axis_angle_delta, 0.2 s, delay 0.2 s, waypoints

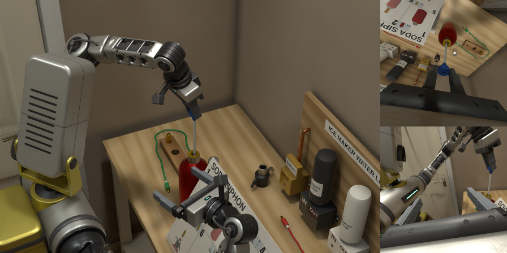R 311 -107 383, -26 96 -7, 97 26 0, 110. L 477 128 380, 32 2 -95, -11 99 -2, 27. Base. Camera -150 -1076 1450, 35 69 -64, 89 -46 -1

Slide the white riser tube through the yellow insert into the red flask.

right position: 0.0 0.0 0.0
left position: 0.0 0.0 -9.2; rotation: 0.48 0.88 0.03 1.8; gripper: 2.1
base: 0.0 0.0 0.0
